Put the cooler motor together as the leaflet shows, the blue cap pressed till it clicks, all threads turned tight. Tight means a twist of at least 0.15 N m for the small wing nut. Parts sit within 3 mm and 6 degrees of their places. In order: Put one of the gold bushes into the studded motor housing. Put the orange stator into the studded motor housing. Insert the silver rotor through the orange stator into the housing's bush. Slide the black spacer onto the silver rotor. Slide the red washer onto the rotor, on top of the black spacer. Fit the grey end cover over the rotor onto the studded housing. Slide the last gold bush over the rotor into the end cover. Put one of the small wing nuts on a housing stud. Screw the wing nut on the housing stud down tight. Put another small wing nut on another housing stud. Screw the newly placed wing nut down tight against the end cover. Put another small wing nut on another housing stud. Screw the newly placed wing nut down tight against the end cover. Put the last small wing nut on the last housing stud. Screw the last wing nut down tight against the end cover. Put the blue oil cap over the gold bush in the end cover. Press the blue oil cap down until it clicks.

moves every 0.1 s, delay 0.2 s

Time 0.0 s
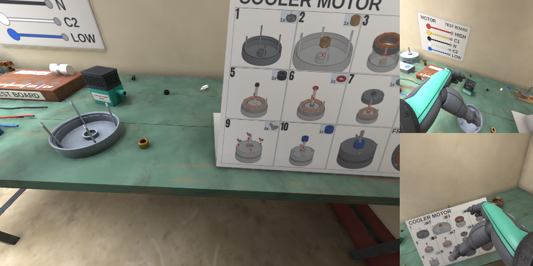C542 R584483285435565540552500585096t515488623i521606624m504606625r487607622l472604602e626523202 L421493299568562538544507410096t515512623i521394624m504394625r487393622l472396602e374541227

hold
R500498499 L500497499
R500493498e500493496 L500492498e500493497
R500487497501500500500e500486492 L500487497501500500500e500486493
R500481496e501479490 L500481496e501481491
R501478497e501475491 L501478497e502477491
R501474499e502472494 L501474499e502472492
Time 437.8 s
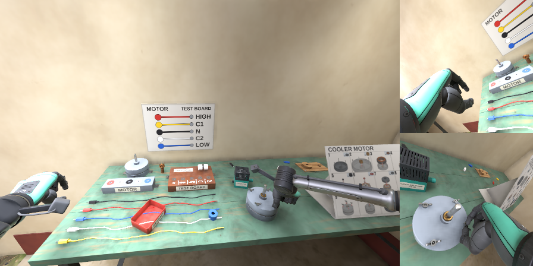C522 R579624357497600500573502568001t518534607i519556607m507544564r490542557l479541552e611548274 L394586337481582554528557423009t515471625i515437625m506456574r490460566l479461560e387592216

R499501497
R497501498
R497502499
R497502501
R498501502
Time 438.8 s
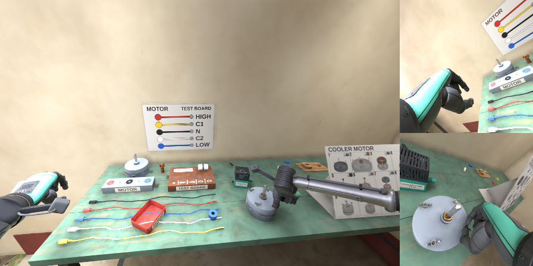C522 R579624357497600500573502568001t518534607i519555607m507544564r490542557l479541552e611548274 L394586337481582554528557423009t515471625i515437625m506456574r490460566l479461560e387592216

hold
hold
R499500499
R498500498
R498500498t500504498i501496498
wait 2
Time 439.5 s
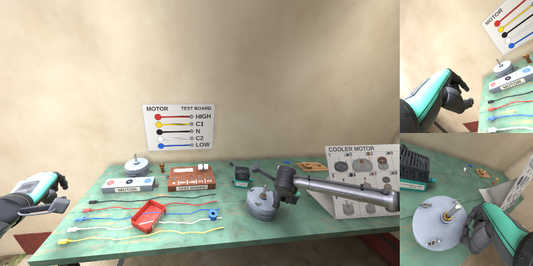C522 R579624356497600500573502568001t518534607i519556607m507544564r490542557l479541552e611548274 L394586337481582554528557423009t515471625i515437625m506456574r490460566l479461560e387592215

Rt500502500i500498499
Rt500499500i500499500
Ri500501500
Rt500497500i500502500
Rt500497500
Rt500496500i499503499
Rt500495501i499508500m500499504r500499502l500499502
Rt500497500m500500506r500499504l500499504
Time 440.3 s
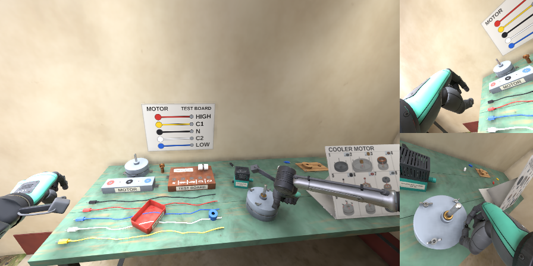C522 R579624356497600500573502568004t518532606i519558608m507544564r490542557l479541552e612548274 L394586337481582554528557423009t515471625i515437625m506456574r490460566l479461560e387592215

Ri500504501m500500506l500499503
Rm500500505
Rm500500504r500500502l500500502
hold
Rr500500502
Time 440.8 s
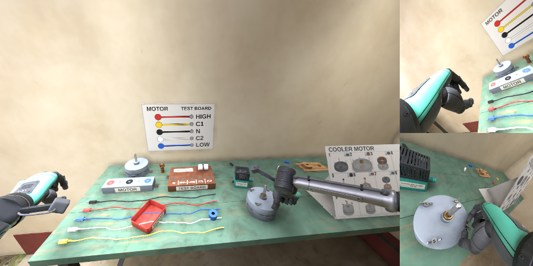C522 R579624356497600500573502568011t518529606i518565608m507544572r490541561l478540556e612548274 L394586337481582554528557423009t515471625i515437625m506456574r490460566l479461560e387592215

Rr500500502l501500502
Rr500500502
R500496500r500500502
R500491500l500500501
R500481500r500499501
R499470499
R499462499
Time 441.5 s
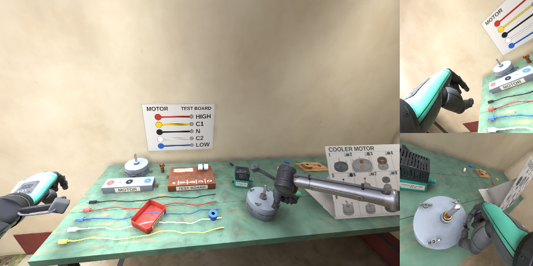C522 R579622356497600500573502568011t518529606i518565608m507544574r490541565l479540559e612547273 L394586337481582554528557423009t515471625i515437625m506456574r490460566l479461560e387592215

R500461500e503488496
R500467500e501488498
R500477500
R500486500
hold
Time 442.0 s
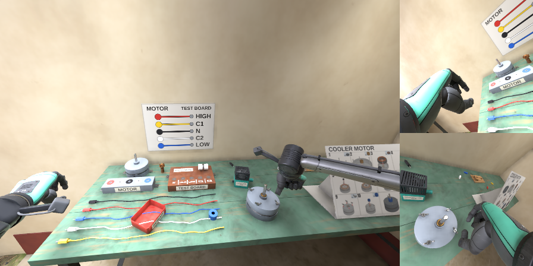C522 R579604356497600500573502568011t518529606i518565608m507544574r490540566l478540559e614542271 L394586337481582554528557423009t515471625i515437625m506456574r490460566l479461560e387592215

hold
hold
Rt503502501i499503502m500499501
Rt523513502i498517509m499499515r500499505l501500501
Rt541531496i501549506m497529546r499509535l500500516
Rt543547482i506566491m497582543r494551554l493521540
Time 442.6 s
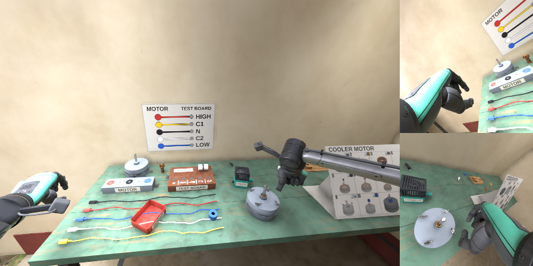C522 R579601356498600500573502568011t519529607i518566609m507544574r490540566l478540559e614542271 L394586337481582554528557423009t515471625i515437625m506456574r490460566l479461560e387592215

Rt522554470i509551484m499601512r493595530l483563536
Rt497547469i508524486m501574485r494587499l481577510
Ri505509492m501530483r498548482l487558486
Rt491512492i502503497m500506495r500513491l496524485
Rt496499503i502494506m500475514r501493505l499505495
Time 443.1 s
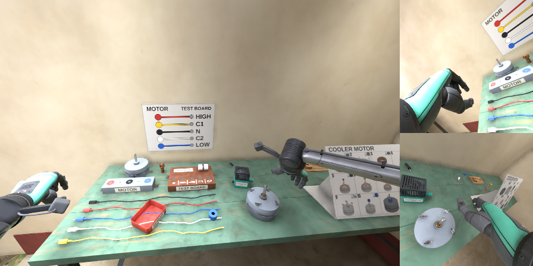C522 R579601356498600500573502568033t567591582i525637603m504641613r483625613l463596603e614542271 L394586337481582554528557423009t515471625i515437625m506456574r490460566l479461560e387592215

Rt494488513i502486512m501420512r503447517l503479513
Rt486481518i502475518m501398472r506407489l513435510
Rt480481514m501427444r506416449l518421475
Rt483487510m500473451r503457443l513446453
Rt490496501i500493503r501493468l507484462
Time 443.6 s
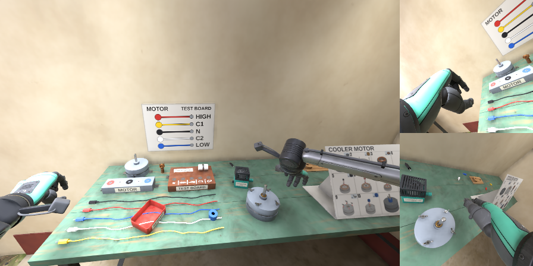C522 R579601356498600500573502568000t551592587i529625613m505566617r487579619l465591604e614542271 L394586337481582554528557423009t515471625i515437625m506456574r490460566l479461560e387592215

Rt497498500m500500493r501500492l502501483
Rt499498499m500501495r500501495
R499499497
R497499491r500501497
R492500483500499499500
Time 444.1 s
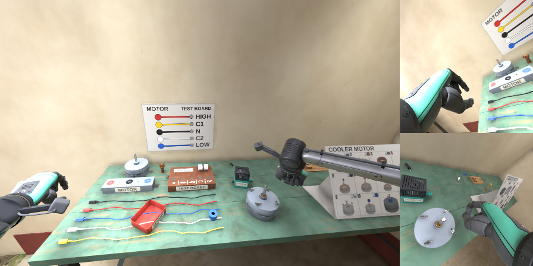C522 R579601356498600500573502568000t534580594i529611621m505539566r490536562l478538555e614542271 L394586337481582554528557423009t515471625i515437625m506456574r490460566l479461560e387592215

R488501473500498499500t499499500
R486505470500498499500
R488512473500498498500
R492519482
R496525492
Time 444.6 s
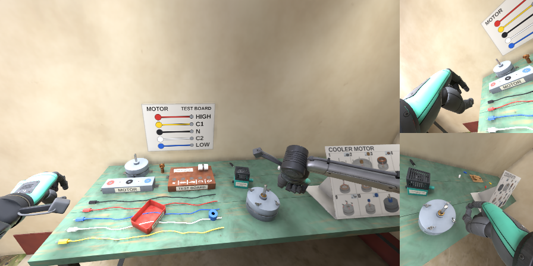C522 R574602346499600501572501569000t533578594i529610621m505540564r490537559l478538555e616543267 L394586337481582554528557423009t515471625i515437625m506456574r490460566l479461560e387592215

R498524498
R499517499
R500509500
hold
hold
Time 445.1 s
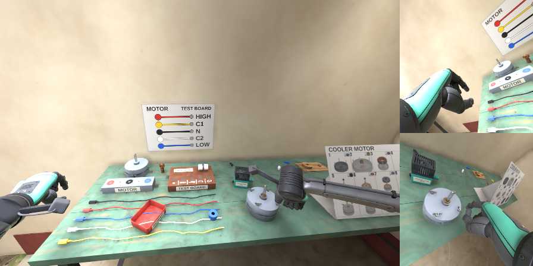C522 R571613340500600500571500570000t532578594i529610621m505540564r490537559l478538555e616546267 L394586337481582554528557423009t515471625i515437625m506456574r490460566l479461560e387592215

hold
R505506506
R508512512e498499504
R506515509500499500500
R502514503
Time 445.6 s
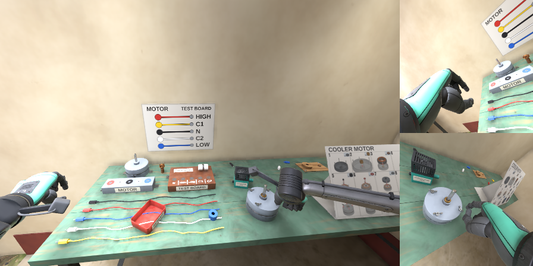C522 R572614342500600500571500570000t532578594i529610621m505540564r490537559l478538555e616546267 L394586337481582554528557423009t515471625i515437625m506456574r490460566l479461560e387592215

R500509495
R498503490
R495500489
R492500490
R490500494
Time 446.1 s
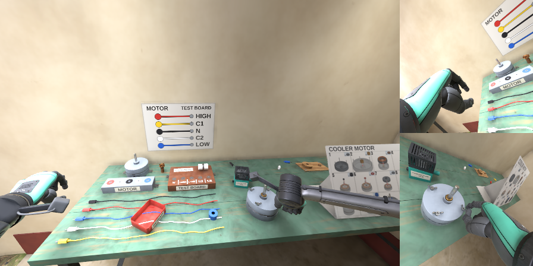C522 R574620342500600500571500571000t532578594i529610621m505540564r490537559l478538555e616546267 L394585337481582554528557423009t515471625i515437625m506456574r490460566l479461560e387592215

R488500498i500497501
R487500503
R489498505i501496502
R492492505i503496502
R498487505i503496502
